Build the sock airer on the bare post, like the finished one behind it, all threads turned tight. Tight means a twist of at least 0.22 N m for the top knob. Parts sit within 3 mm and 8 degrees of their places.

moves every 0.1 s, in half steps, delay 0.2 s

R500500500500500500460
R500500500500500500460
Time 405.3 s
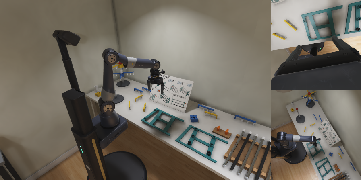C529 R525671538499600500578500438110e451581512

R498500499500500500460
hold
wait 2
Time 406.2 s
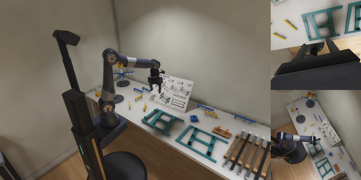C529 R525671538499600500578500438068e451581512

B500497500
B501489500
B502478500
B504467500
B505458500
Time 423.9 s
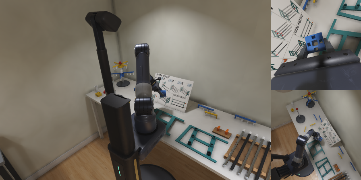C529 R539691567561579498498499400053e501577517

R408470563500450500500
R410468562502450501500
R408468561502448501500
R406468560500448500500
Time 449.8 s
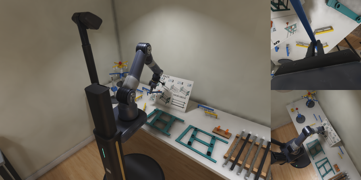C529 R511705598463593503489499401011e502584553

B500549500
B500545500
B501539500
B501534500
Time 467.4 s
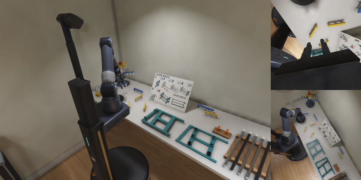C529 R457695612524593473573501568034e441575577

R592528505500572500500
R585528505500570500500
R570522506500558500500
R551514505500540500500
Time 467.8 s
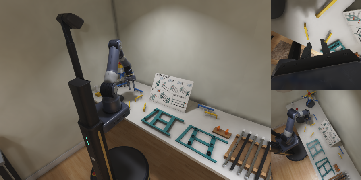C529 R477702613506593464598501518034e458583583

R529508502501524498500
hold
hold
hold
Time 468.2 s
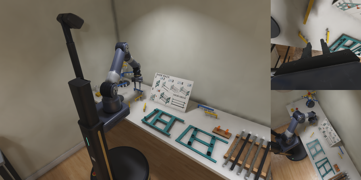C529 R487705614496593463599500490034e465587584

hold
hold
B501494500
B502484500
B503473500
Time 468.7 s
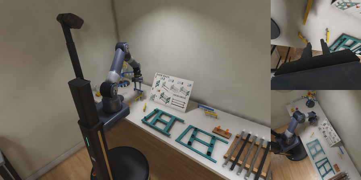C529 R487705614496593463600500490034e465587584

B504462499
B505454499
B506447500
B506441500
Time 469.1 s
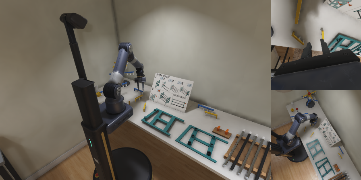C529 R499705606496593463599500490034e479587575

B506437499
B507435499
B507435499
B507438499
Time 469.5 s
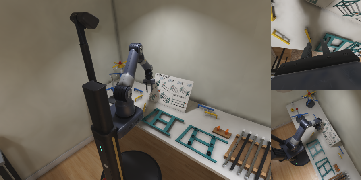C529 R521705592496593463599500490034e502587561

B506443499
B506450500
B505458500
B504466500
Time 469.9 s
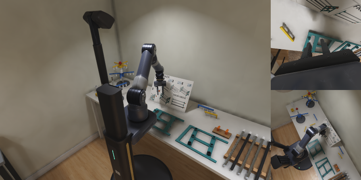C529 R544705578496593463599500490034e524587547

B502476500
B501487500
hold
hold
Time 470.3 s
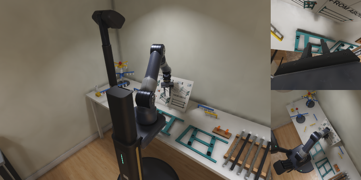C529 R556705571496593463599500490034e533587541

hold
hold
hold
R512500485500510500500
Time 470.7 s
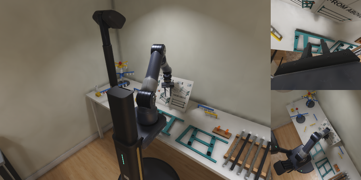C529 R556705571496593463599500490034e533587541

R525504471500524500500
R544506454500544500500
R560510445500558500500
R574510446502566501500
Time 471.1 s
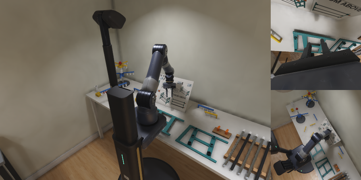C529 R561706565490593464596500471034e539587538

R580510454502570501500
R580512465500572500500
R580512473500572500500
R583512483500572500500
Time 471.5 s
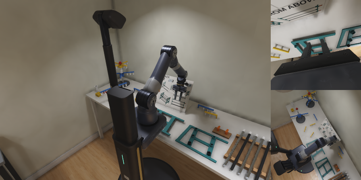C529 R578708555473593475568500427034e554591530

R584512490500572500500
R584512496500572500500
R587510501500572500500
R588510508500572500500
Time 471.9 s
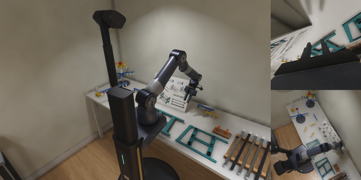C529 R596711553463593493519500402034e567598523

R590512517501570498500
R591512526501570498500
R591512537503570499500
R584518545503564499500
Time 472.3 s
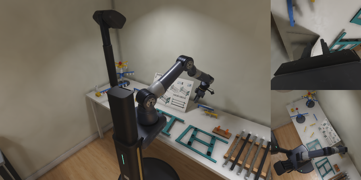C529 R617714557465593513464499407034e577609518

R574528548500556500500
R545538535500534500500
R517540517501514498500
R502524505
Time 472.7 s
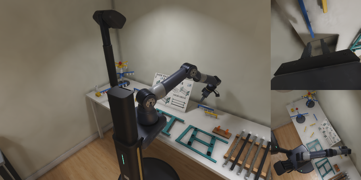C529 R633720565472593525431499428034e583624518

hold
hold
hold
hold
hold
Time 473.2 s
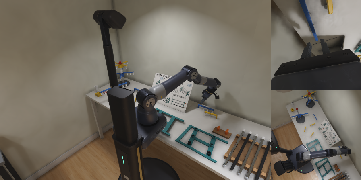C529 R633724566473593526430500429034e583626519

hold
R496498501
hold
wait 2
R496516499
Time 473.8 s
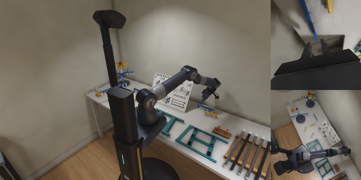C529 R633724566473593526430500429034e583626519

R494534500500502500500
R495544502
R496546501
R498542499
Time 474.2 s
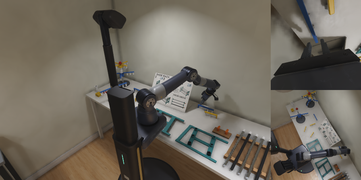C529 R632730567473593526429500429034e584630520

R498532499
R498518499
hold
hold
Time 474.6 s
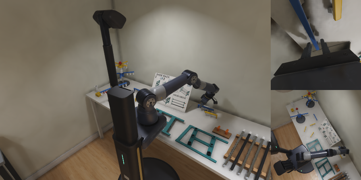C529 R632737567473593526429500429034e585635520

R499498497500500500466
hold
hold
hold
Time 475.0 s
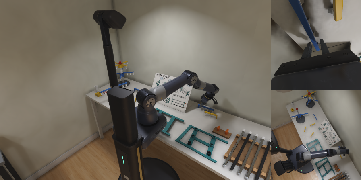C529 R632737567473593526429500429021e585635520

hold
hold
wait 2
R498478499
R499452497
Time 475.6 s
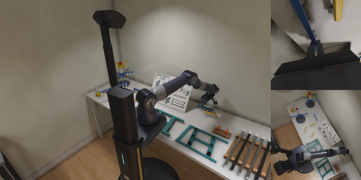C529 R632737567473593526429500429011e585635520

R494426494497500497500
R484412484495502496500
R466416469491502490500
R448432454486504486500
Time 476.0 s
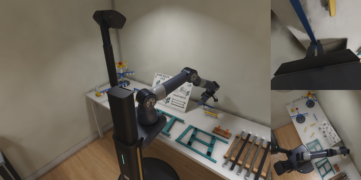C529 R631726566475593525429500429011e582621519

R433440457488506487500
R425446467490506492500
R418446486496506499500
R411444505504506506500
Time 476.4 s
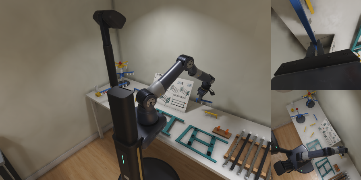C529 R619711557484597518427501432011e570597516

R414446522509504510500
R421450531512504513500
R439462529513504511500
R458474521510502508500
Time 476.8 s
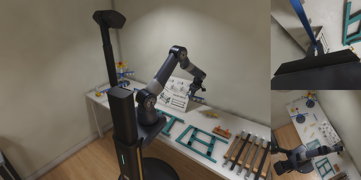C529 R600699560481596522424500435011e559583514

R479488512506502506500
hold
hold
hold
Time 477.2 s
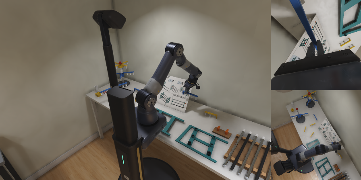C529 R593695564477593529422500437011e556581514

hold
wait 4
B500502500
B499507500
B497514500
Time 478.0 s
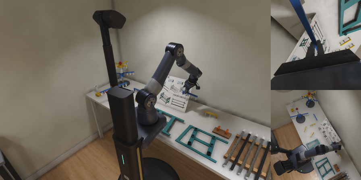C529 R593695564477593529422500437011e556581514

B496522500
B495530500
B494536500
B493543500
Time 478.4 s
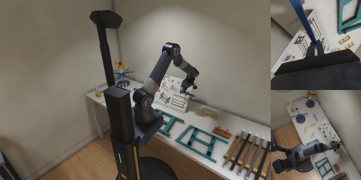C529 R585695568476593529422500437011e548581518

R498498499 B492548501
B490554501
B490557500
B489561500
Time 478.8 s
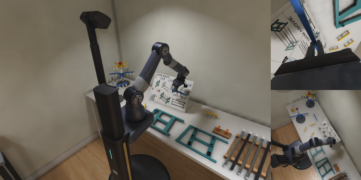C529 R566695579476593529422500437011e529581529

B489565500
B488568500
B488568501
B488569501
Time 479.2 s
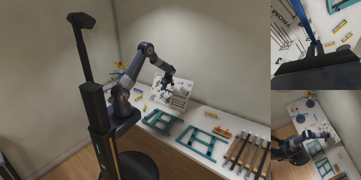C529 R540695593477593529422500437011e504581542

B489569500
B488568500
B488567501
B489564501
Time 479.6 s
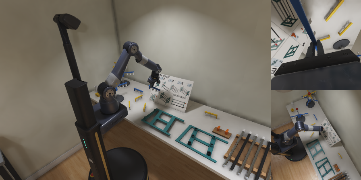C529 R513695607477593529423500437011e476581557

B490560500
B490556500
B491552500
B492546500
